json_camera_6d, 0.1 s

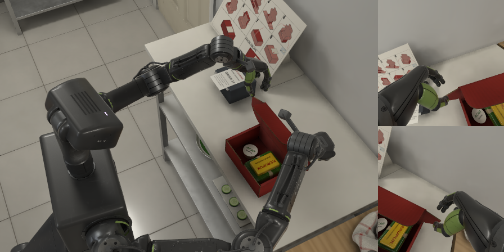R 348 76 1420, -10 41 91, 88 -40 28, 32, tips 15 23 124, 24 70 125, 6 70 125, -10 40 66, -21 39 59. L 222 -116 1564, 17 77 62, -81 47 -35, 32, tips 15 -23 124, 23 -70 126, 6 -71 125, -10 -41 67, -21 -39 59. Base. Camera 2244, -2 -60 -80
{"right": {"position": [0.348, 0.076, 1.420], "rotation": [-0.472, -0.821, 0.321, 0.876, -0.395, 0.276], "gripper": 0.032, "thumb": [0.015, 0.023, 0.124], "index": [0.024, 0.070, 0.125], "middle": [0.006, 0.070, 0.125], "ring": [-0.010, 0.040, 0.066], "little": [-0.021, 0.039, 0.059]}, "left": {"position": [0.222, -0.116, 1.564], "rotation": [0.562, 0.440, -0.700, -0.809, 0.470, -0.354], "gripper": 0.032, "thumb": [0.015, -0.023, 0.124], "index": [0.023, -0.070, 0.126], "middle": [0.006, -0.071, 0.125], "ring": [-0.010, -0.041, 0.067], "little": [-0.021, -0.039, 0.059]}, "base": [0.000, 0.000, 0.000]}

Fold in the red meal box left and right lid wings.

{"right": {"position": [0.346, 0.080, 1.430], "rotation": [-0.474, -0.820, 0.322, 0.876, -0.400, 0.270], "gripper": 0.032, "thumb": [0.015, 0.023, 0.124], "index": [0.024, 0.070, 0.125], "middle": [0.006, 0.070, 0.126], "ring": [-0.010, 0.041, 0.067], "little": [-0.021, 0.039, 0.060]}, "left": {"position": [0.223, -0.107, 1.572], "rotation": [0.560, 0.439, -0.702, -0.808, 0.474, -0.349], "gripper": 0.033, "thumb": [0.015, -0.023, 0.124], "index": [0.023, -0.070, 0.126], "middle": [0.006, -0.071, 0.125], "ring": [-0.010, -0.040, 0.067], "little": [-0.021, -0.039, 0.059]}, "base": [0.000, 0.000, 0.000]}
